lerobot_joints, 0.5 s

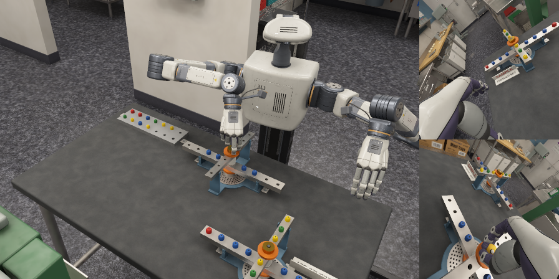R joints 113 34 -89 118 81 -76 65, 474 -24 134, -1 0 -100, 92 39 0, 7, tips 21 37 122, 23 51 123, 7 67 126, -10 43 56, -22 41 51. L joints 96 64 -58 95 78 -95 27, 556 387 211, 0 0 -100, -100 0 0, 96, tips 15 12 123, 21 -106 124, 4 -106 125, -13 -107 122, -28 -104 102. Torso joints 544. Base. Camera 1465 306 971, -73 -32 -61, -41 91 2
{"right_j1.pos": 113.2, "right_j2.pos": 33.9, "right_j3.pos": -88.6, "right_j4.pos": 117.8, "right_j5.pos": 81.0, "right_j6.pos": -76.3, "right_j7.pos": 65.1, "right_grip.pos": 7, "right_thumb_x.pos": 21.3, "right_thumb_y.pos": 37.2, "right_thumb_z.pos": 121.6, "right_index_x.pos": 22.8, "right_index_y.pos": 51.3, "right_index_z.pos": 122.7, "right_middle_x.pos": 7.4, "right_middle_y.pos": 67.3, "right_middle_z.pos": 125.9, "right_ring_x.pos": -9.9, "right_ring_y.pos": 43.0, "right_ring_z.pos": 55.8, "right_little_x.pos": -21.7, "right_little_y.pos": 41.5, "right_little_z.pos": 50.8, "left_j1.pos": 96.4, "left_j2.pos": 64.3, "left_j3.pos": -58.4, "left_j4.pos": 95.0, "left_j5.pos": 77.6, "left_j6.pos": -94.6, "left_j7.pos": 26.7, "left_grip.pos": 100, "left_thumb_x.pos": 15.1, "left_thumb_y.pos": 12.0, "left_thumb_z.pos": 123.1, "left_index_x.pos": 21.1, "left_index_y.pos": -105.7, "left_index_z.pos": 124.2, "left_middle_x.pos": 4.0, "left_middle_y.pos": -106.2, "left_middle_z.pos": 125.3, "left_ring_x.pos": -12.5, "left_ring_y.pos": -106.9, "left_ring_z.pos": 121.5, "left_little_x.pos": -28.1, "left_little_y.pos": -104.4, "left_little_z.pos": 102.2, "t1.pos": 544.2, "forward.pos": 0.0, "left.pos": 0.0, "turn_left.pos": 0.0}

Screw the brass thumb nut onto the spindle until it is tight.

{"right_j1.pos": 118.1, "right_j2.pos": 25.6, "right_j3.pos": -92.9, "right_j4.pos": 115.7, "right_j5.pos": 80.0, "right_j6.pos": -93.7, "right_j7.pos": 98.5, "right_grip.pos": 0, "right_thumb_x.pos": 17.2, "right_thumb_y.pos": 46.5, "right_thumb_z.pos": 118.1, "right_index_x.pos": 22.3, "right_index_y.pos": 50.8, "right_index_z.pos": 122.4, "right_middle_x.pos": 6.2, "right_middle_y.pos": 52.3, "right_middle_z.pos": 120.8, "right_ring_x.pos": -9.9, "right_ring_y.pos": 42.5, "right_ring_z.pos": 55.8, "right_little_x.pos": -21.2, "right_little_y.pos": 41.0, "right_little_z.pos": 51.2, "left_j1.pos": 96.3, "left_j2.pos": 64.3, "left_j3.pos": -58.4, "left_j4.pos": 95.1, "left_j5.pos": 77.5, "left_j6.pos": -94.5, "left_j7.pos": 26.7, "left_grip.pos": 100, "left_thumb_x.pos": 15.1, "left_thumb_y.pos": 12.0, "left_thumb_z.pos": 123.1, "left_index_x.pos": 21.1, "left_index_y.pos": -105.7, "left_index_z.pos": 124.2, "left_middle_x.pos": 4.0, "left_middle_y.pos": -106.2, "left_middle_z.pos": 125.3, "left_ring_x.pos": -12.5, "left_ring_y.pos": -106.9, "left_ring_z.pos": 121.5, "left_little_x.pos": -28.1, "left_little_y.pos": -104.4, "left_little_z.pos": 102.2, "t1.pos": 545.0, "forward.pos": 0.0, "left.pos": 0.0, "turn_left.pos": 0.0}
